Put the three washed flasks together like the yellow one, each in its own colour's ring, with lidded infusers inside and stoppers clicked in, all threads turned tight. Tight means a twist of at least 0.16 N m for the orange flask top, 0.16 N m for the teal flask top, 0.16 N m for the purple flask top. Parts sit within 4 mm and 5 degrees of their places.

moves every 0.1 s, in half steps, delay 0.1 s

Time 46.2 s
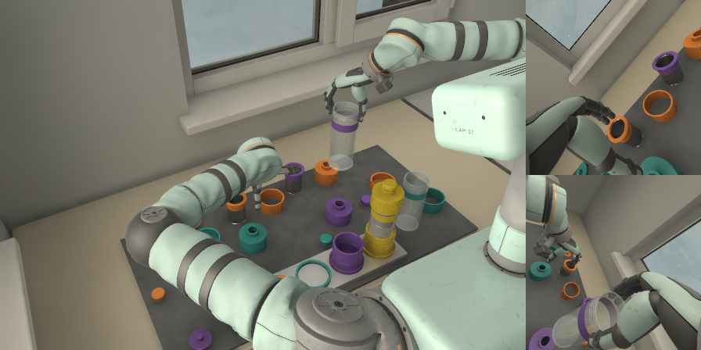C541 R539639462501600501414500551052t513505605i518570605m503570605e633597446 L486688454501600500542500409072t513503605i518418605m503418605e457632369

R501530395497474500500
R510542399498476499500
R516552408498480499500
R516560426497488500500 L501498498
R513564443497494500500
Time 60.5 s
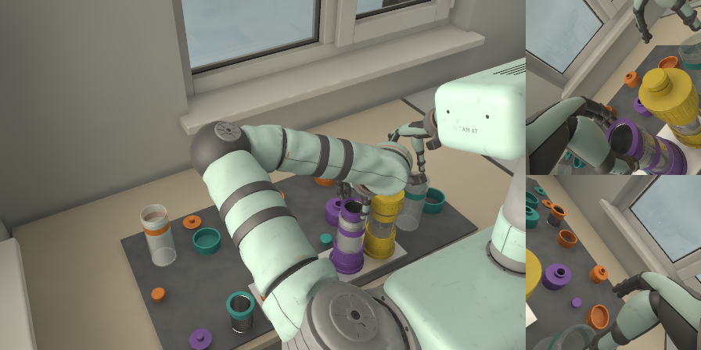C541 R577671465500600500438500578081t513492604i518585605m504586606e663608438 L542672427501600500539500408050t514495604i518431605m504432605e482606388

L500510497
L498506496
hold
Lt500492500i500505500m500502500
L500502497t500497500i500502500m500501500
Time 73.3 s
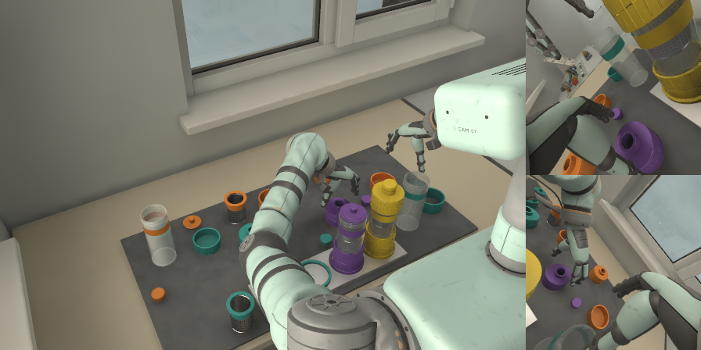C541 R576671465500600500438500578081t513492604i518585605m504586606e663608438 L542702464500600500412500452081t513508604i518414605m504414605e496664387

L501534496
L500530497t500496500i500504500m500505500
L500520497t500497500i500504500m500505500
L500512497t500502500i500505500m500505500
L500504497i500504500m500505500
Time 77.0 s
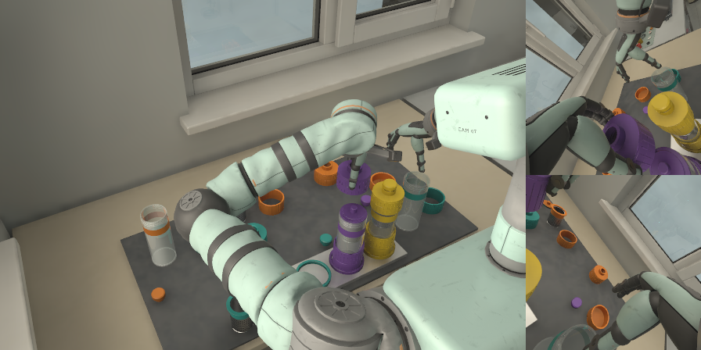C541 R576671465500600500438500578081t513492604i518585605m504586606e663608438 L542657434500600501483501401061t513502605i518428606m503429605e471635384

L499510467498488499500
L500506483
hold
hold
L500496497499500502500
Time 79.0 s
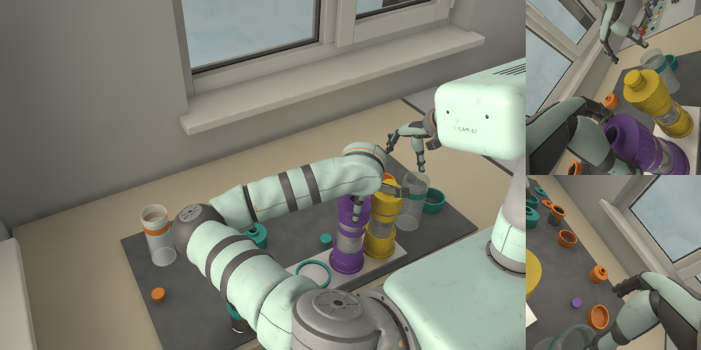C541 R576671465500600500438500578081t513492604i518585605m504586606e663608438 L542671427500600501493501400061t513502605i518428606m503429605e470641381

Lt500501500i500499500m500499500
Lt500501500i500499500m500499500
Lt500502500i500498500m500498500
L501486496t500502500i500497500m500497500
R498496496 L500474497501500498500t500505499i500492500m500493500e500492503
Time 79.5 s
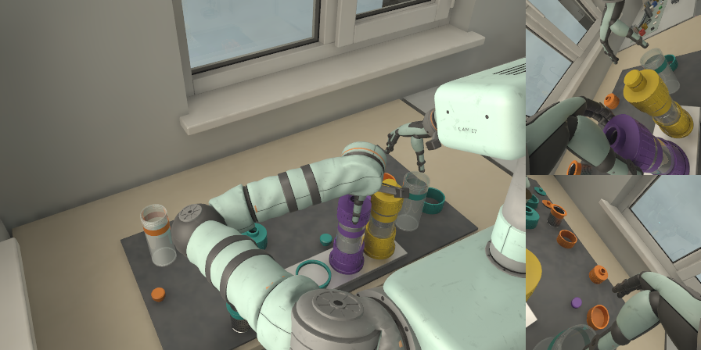C541 R576671465500600500438500578081t513492604i518585605m504586606e663608438 L542670427500600501493501400065t512505604i518426606m503427605e470641381

R494490491500498500500 L497466498501500496500t500505499i500489500m500488500e496490499
R486482482500494500500 L494464498499500492500t500501500i500495500m500493500e489488495
R474468467500488500500 L481470499500496483500i500498500m500495500e478506479
R465454453500484500500 L470482498500494473500t500497501m500499500
R458446438500476500500 L462494498499494467500t500497501
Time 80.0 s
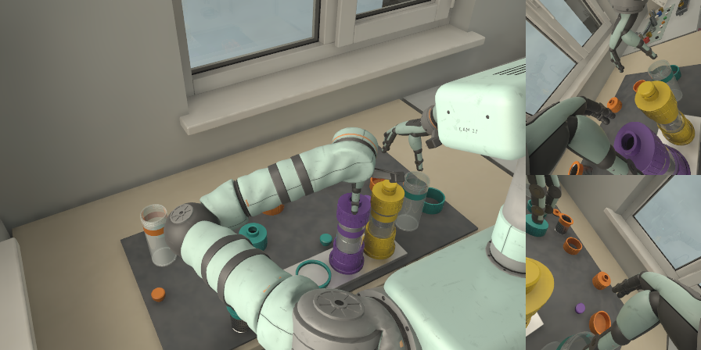C541 R573666460500600500433500574081t513492604i518585605m504586606e661607439 L540663427510599501495501400078t512508604i518417606m503417605e468639380

R456444427500472500500 L461504497497494466500
R454448423500470500500 L465514497498494464500
R449454423500468500500 L471520496501494464500
R444464424499468502500 L477526494501494464500
R440476426499470502500 L483530493500494466500
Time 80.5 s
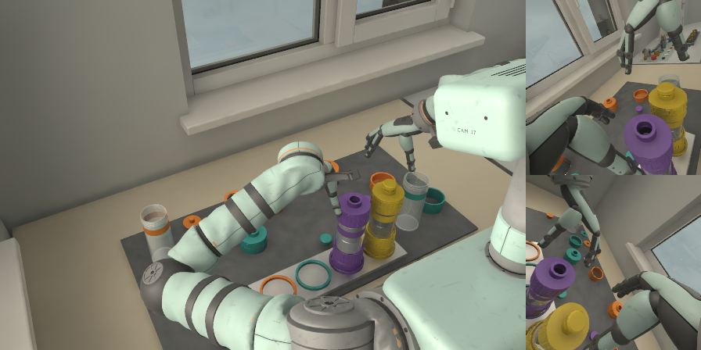C541 R559653440500600501415500553081t513492604i518585605m504586606e653600441 L532666427543591501501501400076t512505605i518416606m503417605e459654364

R440496436500474500500 L489532492500494466500e508574440
R445514449500478500500 L494534491503494465500e517576438
R453532467499482502500 L499536492503494465500
R462542481499484502500 L500538490503492465500
R475538490499488502500 L499536492503492468500
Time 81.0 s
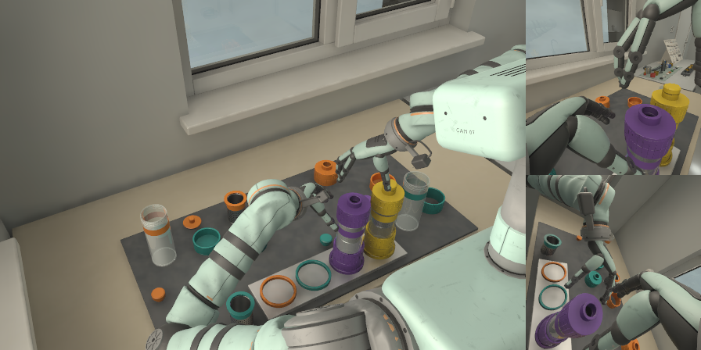C541 R544657427500600500406500534081t513492604i518585605m504586606e636600447 L530675426570571505507500400076t512505605i518416606m503417605e461674347

R488526496499494502500 L499532494502496472500
R497512498 L500524497501498481500
L500516497501498488500
L500506497
hold
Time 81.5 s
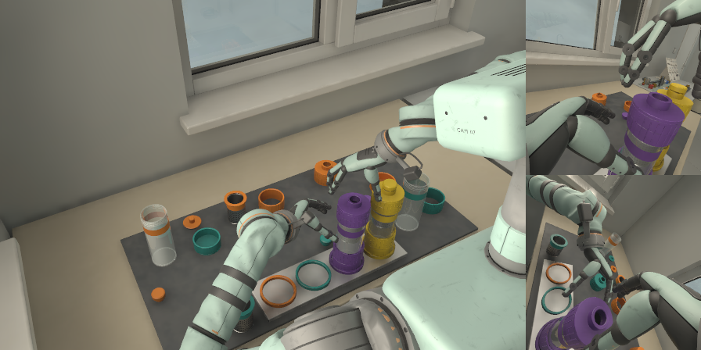C541 R541662426500600500404500529081t513492604i518585605m504586606e631605449 L530682425582556509510500401076t512505605i518416606m503417605e466684335

L501498498
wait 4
R503498500 L503496500
hold
hold
R502496497
hold
R502502497 L507500497
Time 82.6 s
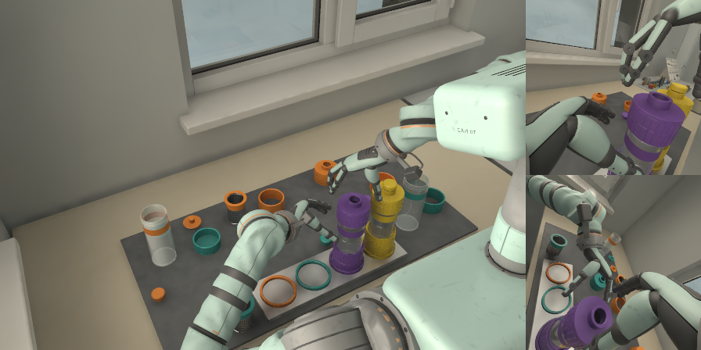C541 R542662426500600500404500529081t513492604i518585605m504586606e631605449 L530682425582556509510500401076t512505605i518416606m503417605e466685335

R502510497 L513504499
R502518497 L522510501
R502528497 L530516502
R501530498t500507501i500497500m500496500 L536520501
R501522498i500497500 L536520501
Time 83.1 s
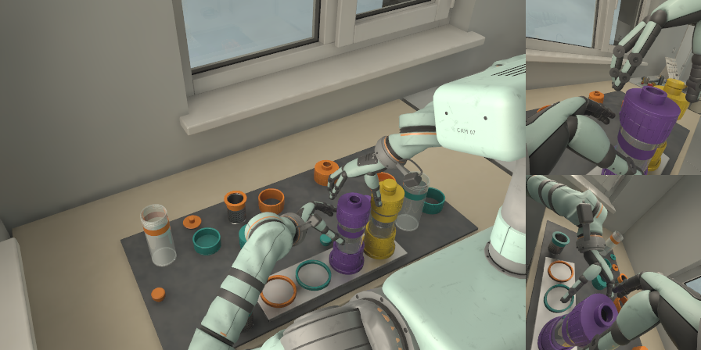C541 R542666426500600500404500529081t513492604i518585605m504586606e631607450 L534685425582556509510500401076t512505605i518416606m503417605e470687336

R501512498t500506500 L532518500t500497500i500503500m500504500
R501506498t500503500i500501499m500496500 L524514500
R502504497t500503500i500507498 L516506499501500498500t500497500i500503500m500505500
Rt500504500m500496500 L507500497t500497500i500503500m500505500
Rm500496499 Lm500505500
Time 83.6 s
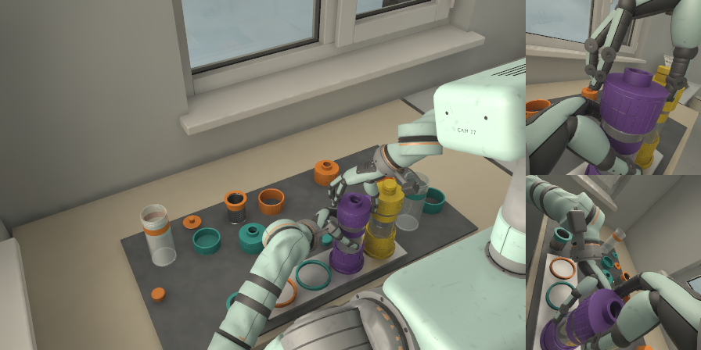C541 R542670426500600500404500530068t513500605i517581607m504581606e630610451 L542690426582556509510500401069t513502605i518420606m503421605e475691337

Rt500504500m500496500 Lt500497500i500502500m500505500
Rt500499500m500495500 Li500502500m500505500
Rt500505500i500499500m500499500 Lt500498500m500505500
R500496497503514500500t500512500i500495501m500497499 Lt500498500i500502500m500500499
R501498498501540498500t500518500i500491502m500496500 L501498498m500499500
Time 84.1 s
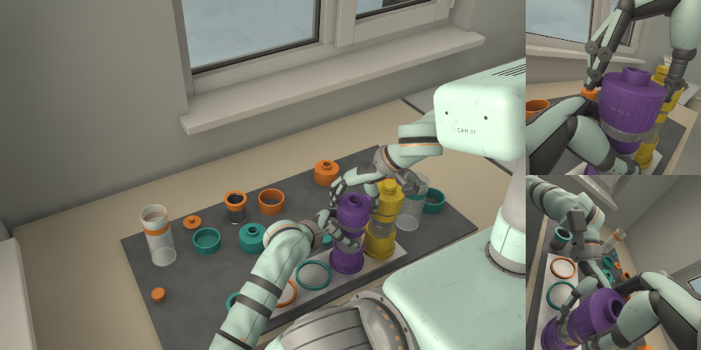C541 R542671426500600500404500529066t513502605i517584606m504577606e630610451 L542690426583556509510500401061t513498605i518423606m503427606e475691337

R501498498500568500500i500494502m500495500 Lt500498500i500502500
R500498497500592500500t501517499i500494501m500494500 Lt500498499i500502499
R497498498500604500500t502516499m500493500
R498496499502610501500m500492499 Lt500497500i500503500
R501496498503610500500e392460463 Lt500495500i500501500
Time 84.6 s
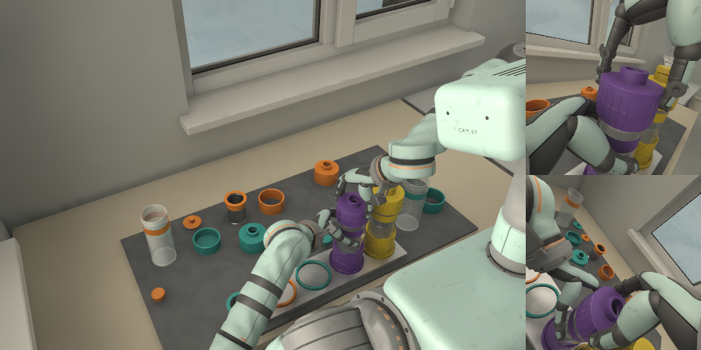C541 R542671426500600499445501583061t512505605i518580607m504578605e612606450 L542690426583556509510500401057t513495604i518426605m503425606e476691337

R502498497501610498500 Lt500495500i500500501
R502496497501610498500 Lt500499500
R501496498500608500500 Lt500496500i500505500m500503499
R501496498502608501500 Lt501489499i500510499m500505499
R503496500500608500500 Lt501484498i499512499m500506499
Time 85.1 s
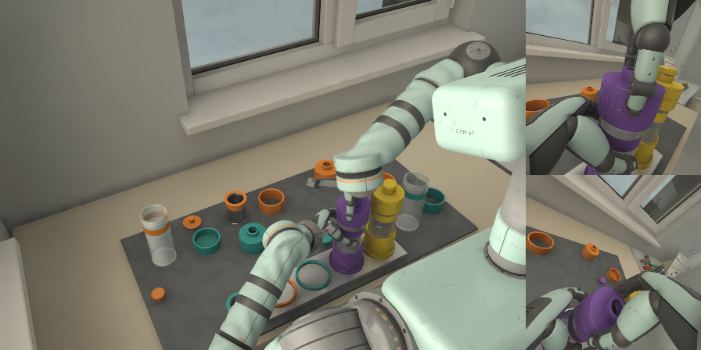C541 R542671426500600500545501589061t513505605i518580607m504578605e590602442 L542690426583556509510501401055t512493605i518426606m503425605e475691337

R503498500500598500500
R504498498501578498500e488516499 Lt501483498i499512499m500507499
R504496498501552498500t501508500i499498500m500496500
R504496498500522500500t499500500i500500501m500501500
Rt500499500i500501500
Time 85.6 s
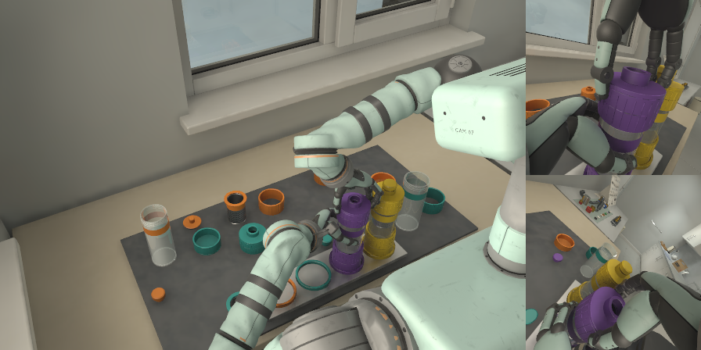C541 R542671426500600500596500528061t513505605i518579607m504577605e584608441 L542690426583556509510500401052t513492604i518428605m503427605e476692337

Rt500499500i500502500m500502500
R501496498502480501500t500499500i500501500m500503500
R501496498502448501500t500498500i500502499m500503500
R501498498500420500500t500497500m500503500
R504498498500402500500
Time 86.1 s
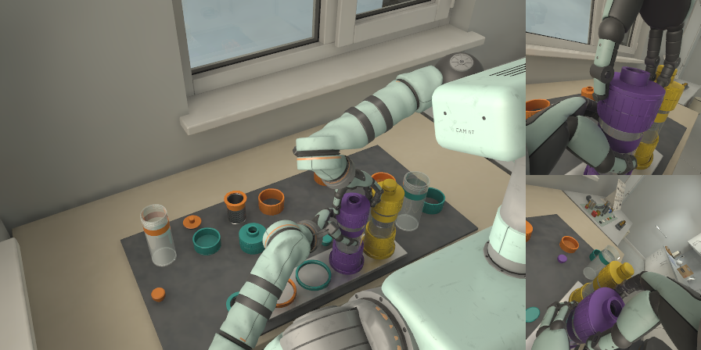C541 R542671426500600501590500544068t513501605i518582606m504581605e585605440 L542690426583556509510500401052t513492604i518428605m503427605e475692337

R504496498500394500500
R503496500500392500500i500503499m500501500
R503498500500392500500t500501500i501504499e554478516
R503498500500392500500
R503498500500394500500i501504499e582502529
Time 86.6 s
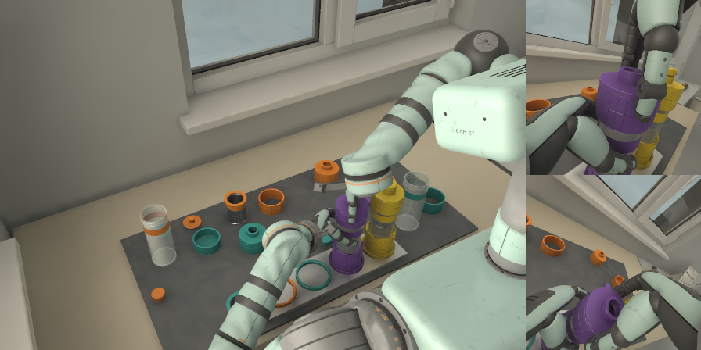C541 R542671426500600500511500599071t513499605i518582607m504583605e594596441 L541690426583556509511501401052t512492604i517428605m503427605e475691337

R504498498500394500500i500502499m500501500
R501496498500392500500t500496500i500503499
R501496498498392499500
R503498500497400500500i500503499
R502498501499410502500i500503499
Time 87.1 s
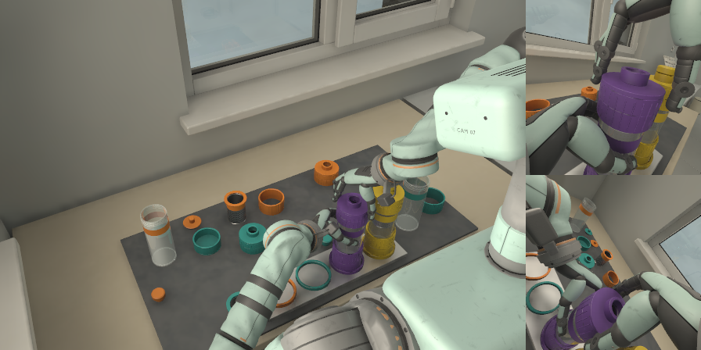C541 R542671426501600501420500560075t513497605i518584606m504583605e619598448 L542690426583556509511500401052t512492604i517428605m503427605e476691337

R500498500499436502500t500504500i500498500m500495500
R498498499499474502500i500498500
R498500499t499504500i500501500m500495500
R500500500498500499500t499504500i500505499m500495500
Rt500504500m500495500
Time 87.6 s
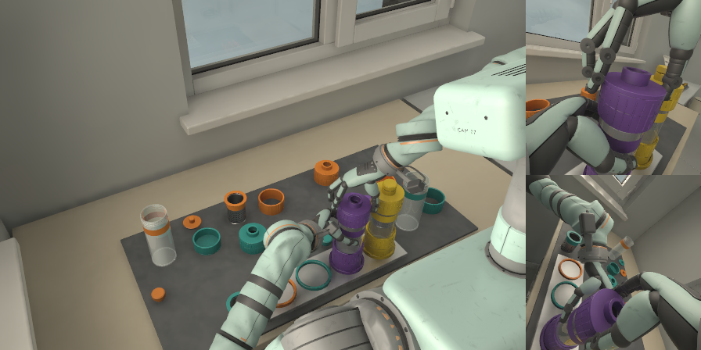C541 R542671426500600501401499516068t513500605i518582606m504579605e629600448 L542690426583556509510500401052t513492604i518428605m503427605e476692337

Rt500504500m500495500
R501498498500520500500t500499500m499500500
R501498498500552500500t500505500i500496501m500498500
R501498496500580500500t500512500i499492502m500496500
R500496497500598500500t501517500i499489503m500493500
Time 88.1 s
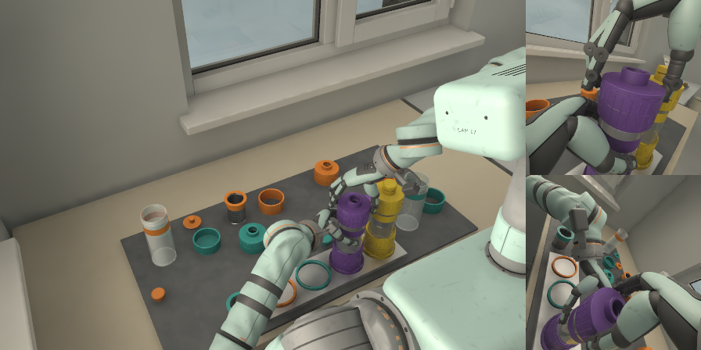C541 R542671426500600500406500534067t513502605i518586605m503577605e627601449 L542690426583556509510500401052t513492604i518428605m503427605e475691337

R500496497502606501500
R500496497502610501500t501515499i500492501m500490499
R500496497501610498500m500491499
R500498497501610498500t501517499i500494501m500492499
R502496497501610498500m500494499
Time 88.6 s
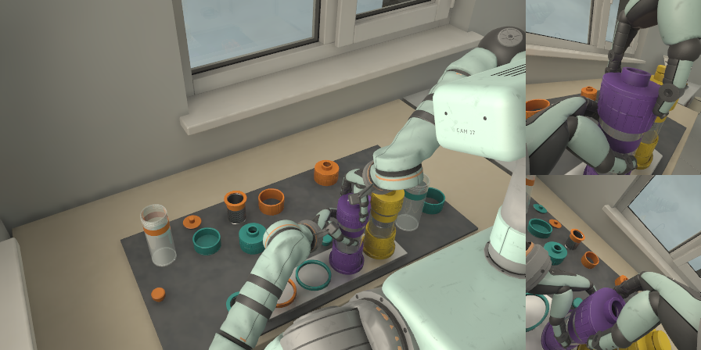C541 R542671426499600499477500597062t513503605i517580607m504575605e602597444 L542690426583556509510500401052t512492604i518428605m503427605e476691337

R502496497501610498500
R502496497500608500500e452528488
R502496497500608500500
R503498500500600500500
R503498500500590500500e489540509
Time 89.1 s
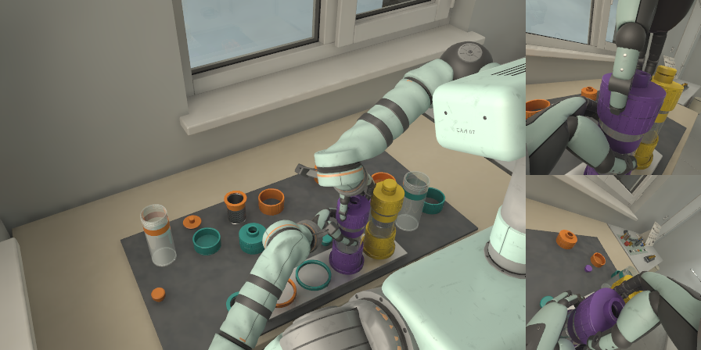C541 R542671426500600500573500568062t513503605i518579607m504575605e586602440 L542690426583556509510501401052t512492604i518429605m503427605e476691337

R504496498500564500500
R502496497500528500500
Lt502482498m500505500
hold
hold
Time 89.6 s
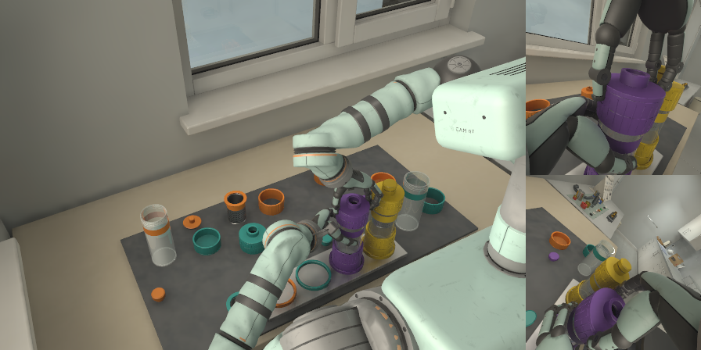C541 R542671426500600500596500526062t513503605i518579607m504575605e584608441 L542690426583556509510501401052t512492604i518429605m503427605e475691337

R503496500t500509500i500498500m500497500
Rt499500500i500501500m500500501
Rt500499500m500501500
R503496500500494500500t500499500i500502500m500502500
R502496497500466500500t500498500m500502499
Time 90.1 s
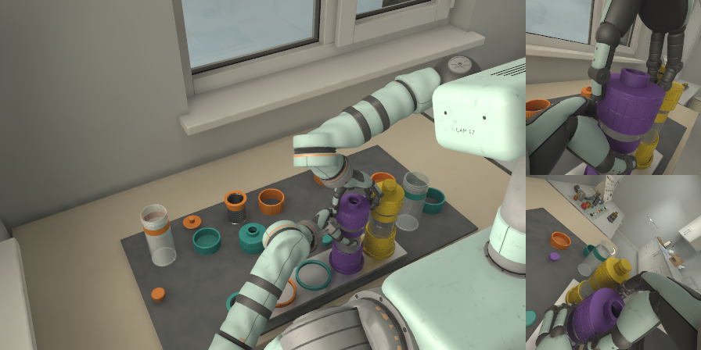C541 R542671426500600500596500527065t513501604i518580607m504576606e584608441 L542690426583556509510501401052t512492604i518429605m503427605e476691337

R502496497500434500500t500498500m500503500
R501496498500410500500t500498500e511468495
R503496500500396500500m500502500
R503496500500392500500
R503496500500394500500
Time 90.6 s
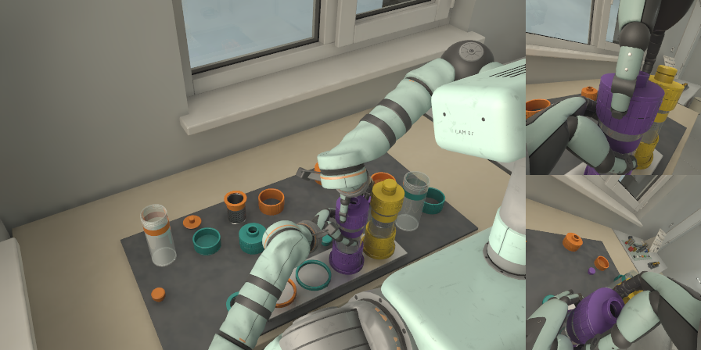C541 R542671426500600500551500586070t513498604i517580607m504580605e587600440 L541690426583556509510501401052t512492604i518428605m503427605e475692337

R504498498500394500500e561490524
R504498498499392502500
R503498500499392502500
R503498500500392500500i501501500
R502498497500392500500
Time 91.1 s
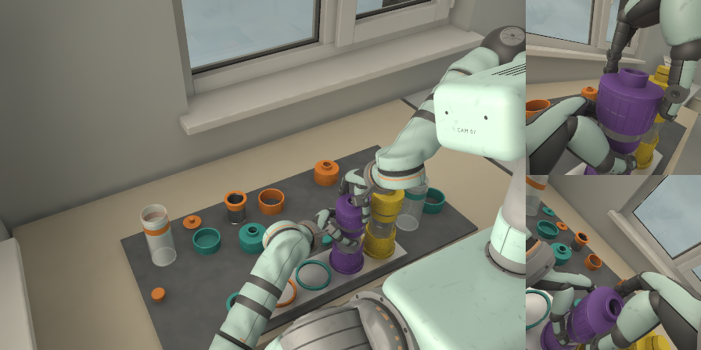C541 R542671426500600500451500587070t513498604i517581607m504580605e605597445 L542690426583556509511501401052t512492604i518429605m503427605e476691337

R501498498500394500500
R501498498500404500500
R500498500497420500500t500503500i500505499m499497500
R500498500497454500500t500505500m499495500
R498498499t500505500m500495500
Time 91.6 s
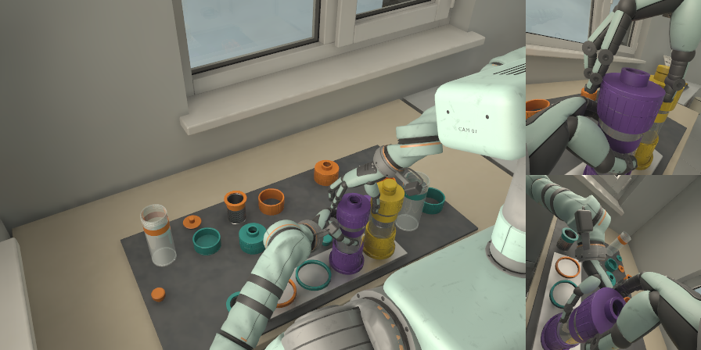C541 R542671426500600501402500519070t513499604i518584606m503579605e628601449 L542690426582556509511500401052t513492604i518429605m503427605e476691337

Rt500505500m501500500
Rt500505500m500501500
R501498498t500510500i500496501m500496500
R501498498500506500500t500519499i499488502m500491499
R501498498500534500500t501527497i499483503m500487499
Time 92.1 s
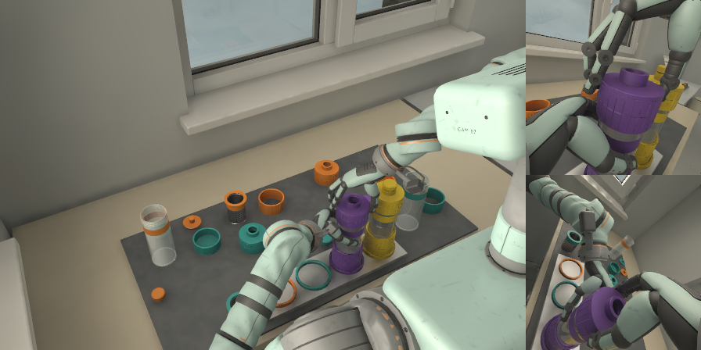C541 R542671426500600500401500517064t513505604i518584606m503578605e629601449 L542690426583556509511500401052t513492604i518429605m503427605e476691337

R500500497500566500500t502528497
R500500497500590500500t502530496m500489499
R500498497500604500500i500488501
R500498497500610500500
R500498497503610500500
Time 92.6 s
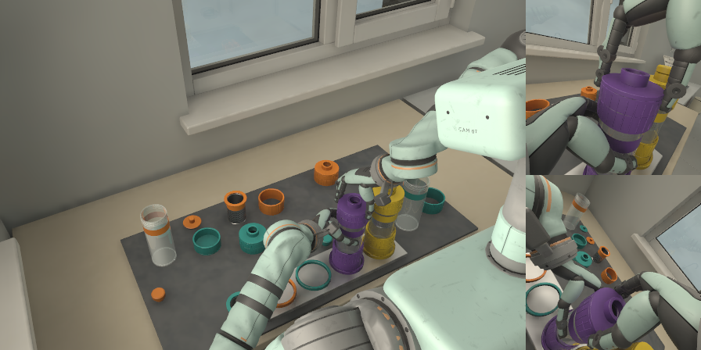C541 R542671426500600499439500579061t512504605i518580607m503576605e616599448 L542690426583556509510500401052t513492604i518428605m503427605e476691337

R502498497503610500500
R502498497501610498500
R502498497501610498500
R502498497500608500500
R504498498500608500500e461532492
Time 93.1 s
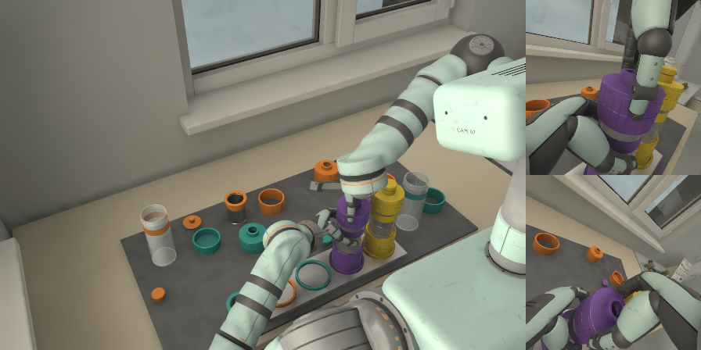C541 R542671426500600500539500592061t512504605i518580607m503575605e591598441 L542690426583556509510501401052t512492604i518429605m503427605e476691337

R503498500500606500500
R503498500500596500500t503530495i499489501
R503498500500580500500t502523498i499492501m500492499e493538507
R504498498500546500500t501508500i500497501m500497500
R504496498500514500500t499500500i500501500m500501500
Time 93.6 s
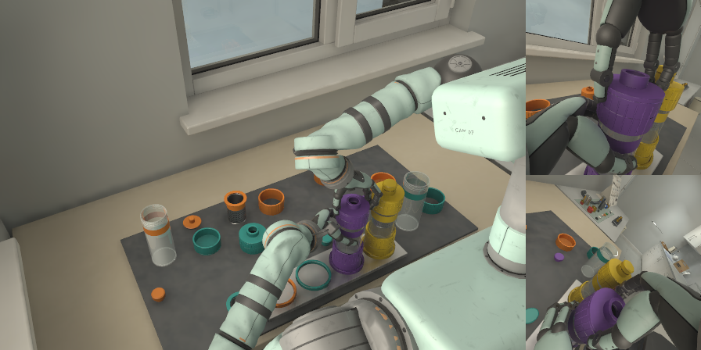C541 R542672426500600500596500529062t513503605i517580607m504575605e584607441 L542690426583556509510501401052t512492604i518429605m503427605e475691337

R502496497t499499500i500502500m500502500
R502498497500494500500t499499500m500502500
R501498498500464500500t500499500m500503500
R503496500500432500500t500497500m500504500
R503496500502410501500e512468496
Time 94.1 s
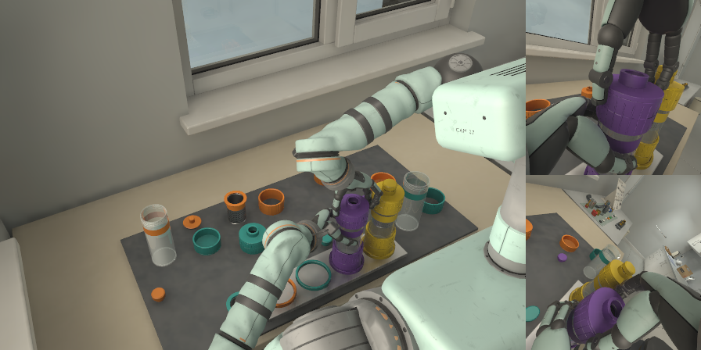C541 R542672426500600500590500544067t513500604i517581607m504578605e584607440 L542690426583556509511501401052t512492604i518428605m503427605e476691337

R504498498500396500500i501501500
R503498500500392500500
R503496500500392500500
R503496500500392500500e561486521
R501496498500394500500t500497500i500503499m500503500
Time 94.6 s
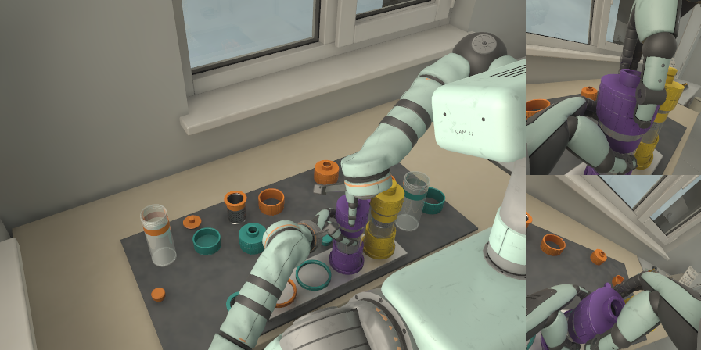C541 R542672426500600500511500599071t512498604i518582607m504581605e592597441 L542690426583556509510501401052t512492604i518428605m503427605e475692337

R504498498500394500500
R504500498500392500500t500498500
R503498500497392500500i500503499
R503498500497394500500i500503499
R503498500499404502500
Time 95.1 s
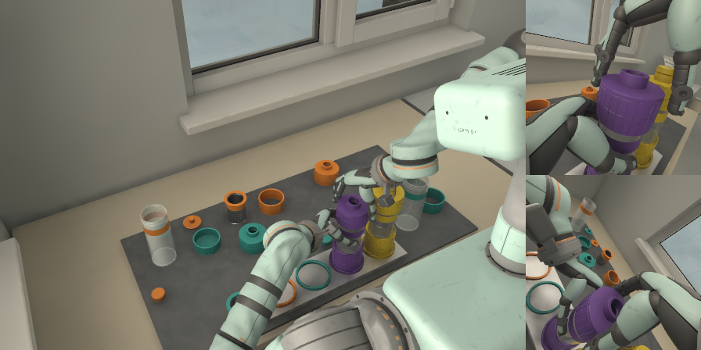C541 R542671426501600500420500560076t512495604i518584606m504583605e616599448 L542690426583556509511501401052t512492604i518429605m503427605e476691337

R500498500499422502500t500503500i500504499m500497500
R498498499499456502500t500505500m500495500
R498498499500486500500t500505500
R498500499t500504500m500495500
Rt500505500m500495500
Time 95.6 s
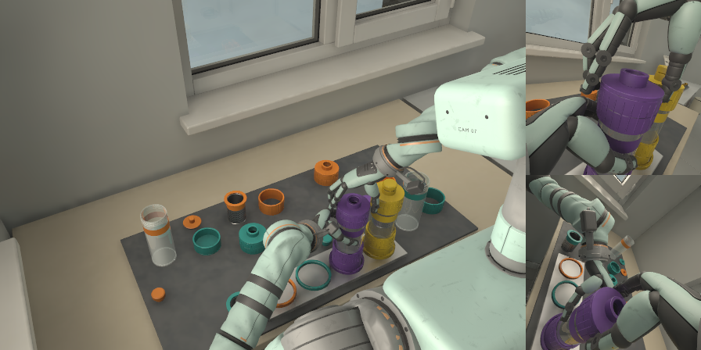C541 R542672426500600501401500516071t513500605i518587605m504579605e629601448 L542690426583556509511500401052t513492604i518429605m503427605e476691337

R501498498t500505500m500495500
R502498497500506500500t501500500m499500500
R502498497500534500500t500510501i500493502m500497500
R500498497500566500500t501520499i500486503m500493499
R500496497500590500500t502528497i499481503m500489499
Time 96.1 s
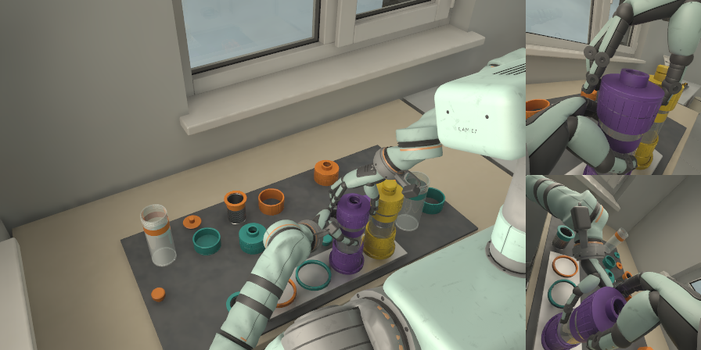C541 R542672426500600500406500534064t513504605i518584606m503577605e627601449 L542690426582556509510500401052t513492604i518429605m503427605e476691337

R500496497500604500500i499486502m500488499
R498496499502608501500t501527496i499487501m500486498
R498496499502610501500m501486498
R501496498503610500500
R501496498503610500500t501528496
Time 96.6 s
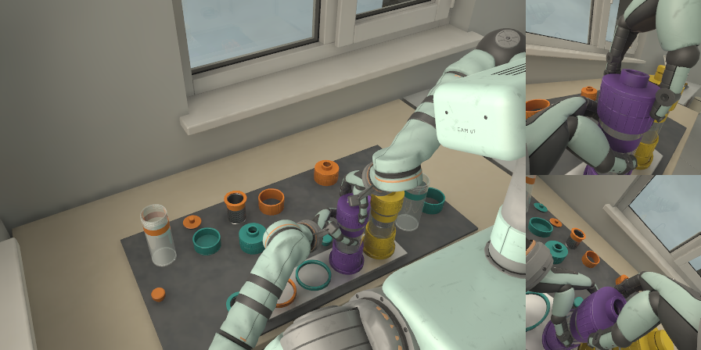C541 R542672426500600499477501597060t513505605i518578607m503576605e604598446 L542690426583556509510500401052t513492604i518428605m503427605e476691337

R501496498500610500500
R501496498500608500500e449524486
R503496500501608498500
R504496498501606498500e472536498
R504496498503594500500
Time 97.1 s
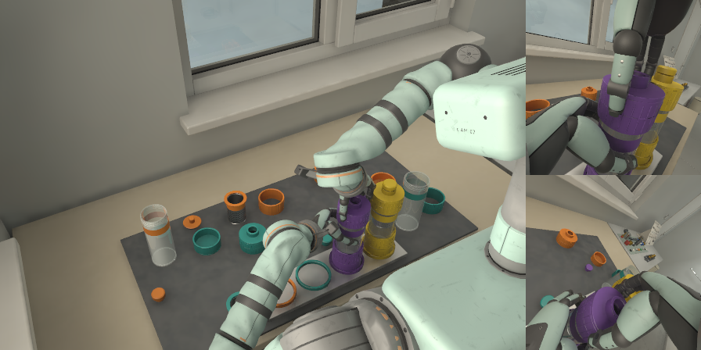C541 R542672426500600500573501568059t513505605i518578607m503576605e586602440 L542690426583556509510501401052t513492604i518428605m503427605e476691337

R503496500503578500500
R504496498500546500500
hold
hold
hold
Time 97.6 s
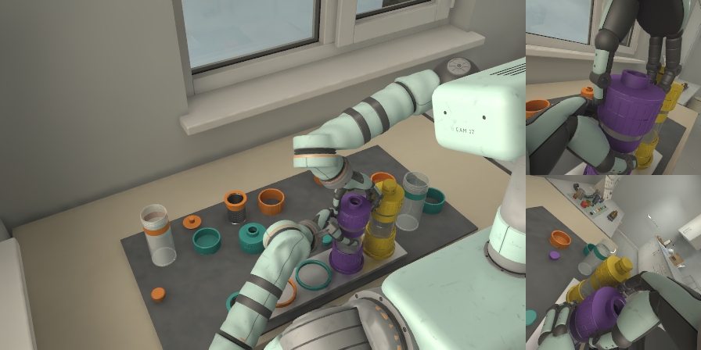C541 R542672426500600500597500526059t513505605i518578607m503576605e584609441 L542690426583556509510501401052t513492604i518428605m503427605e476691337

Rt500522498i499493501m500490499
Rt500507500i500498500m500497500
Rt500499500i500501500m500501500
R503496500500492500500t500499500i500501500m500501500
R503496500500464500500t500499500i500502500m500502500
R502496497500432500500t499499500i500502500m500503500e500474493
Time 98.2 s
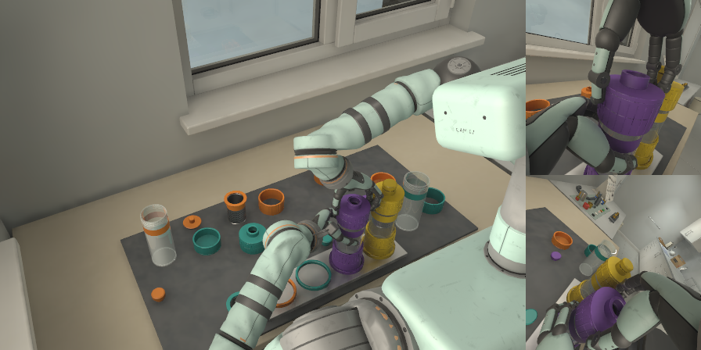C541 R542672426500600500595501532064t514502605i518580607m503577605e584609441 L542690426583556509510501401052t513492604i518428605m503427605e476691337

R502496497501410498500t499495500i500504499m500506500
R503496500502396501500t499493500i500505499
R503496500500392500500t500495500i500505499e536470508
R504496498500392500500i500506498
R503498500500392500500i500503499
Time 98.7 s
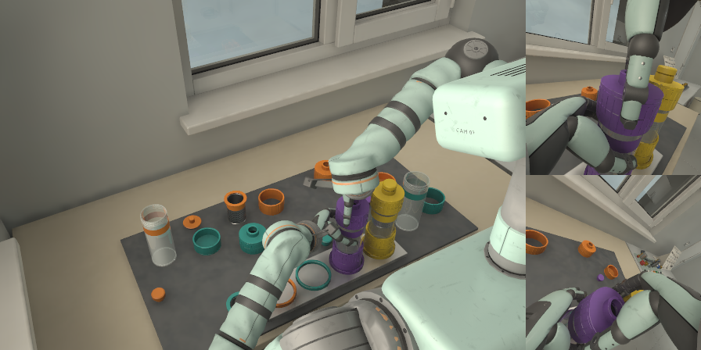C541 R542672426500600500532500595077t513495605i518586605m503583605e589600441 L542690426583556509510501401052t513492604i518428605m503427605e476691337

R503498500500394500500i500501500e576494527
R504498498500394500500i500499500
R503498500500392500500i500498501
R503498500498392499500i500497500
R503496500497396500500
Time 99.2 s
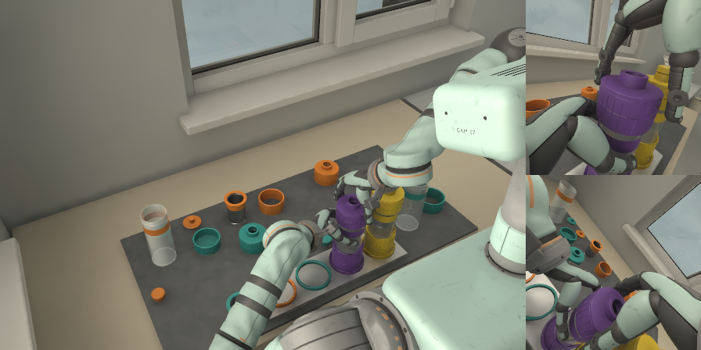C541 R542672426501600501434500575077t513495605i518585605m503583605e610598447 L542690426583556509510500401052t513492604i517428605m503427605e476691337

R502496501499406502500
R500498500499420502500t500502500i500498500m500497500
R500500500499454502500t500504500i500495500m500495500
Ri500495500
R498500499t500503500i500495500m500495500
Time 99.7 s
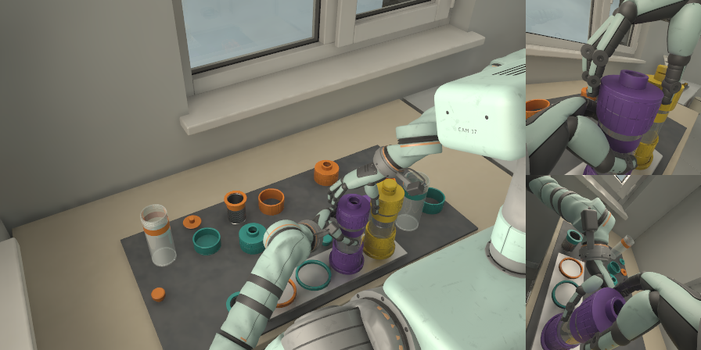C541 R542672426500600501401499516069t513498605i518580605m503580605e629602449 L542690426583556509511500401052t513492604i517428605m503427605e476691337

Rt500503500i500499500m500495500
R501498498498500499500t500503500i500501500m500495500
R501498498498506499500m500500499
R501498498500536500500t499503500m500501500
R501498498500566500500t500503500i500496500m500498500
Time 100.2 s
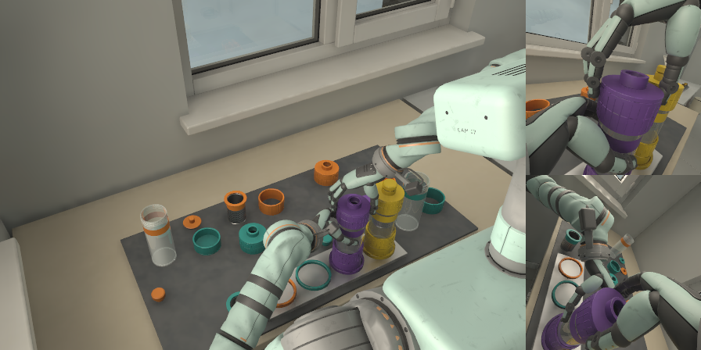C541 R542672426500600500402500522064t513502605i518579605m503577605e629602449 L542690426583556509510500401052t513492604i518428605m503427605e476691337

R500496497500590500500t500514500i499489500m500493500
R500496497500604500500t501524498i499482500m500489499
R500496497502608501500t502527498i499483500m500489499 Lt500483498m500506500
R500496497503610500500t502528497i500482499m500487499
R500496497501610498500
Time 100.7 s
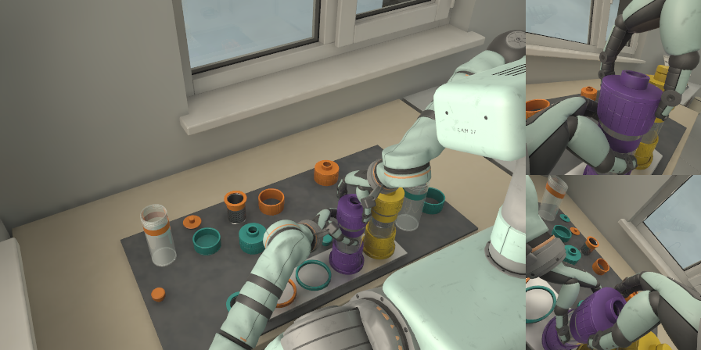C541 R542672426499600499457500590059t512504605i518575606m504576605e610600447 L542690426583556509510500401052t512492604i518428605m503427605e476691337

R502496497501610498500
R502496497501608498500
R501496498500608500500e447524485
R503496500500608500500
R504496498500606500500
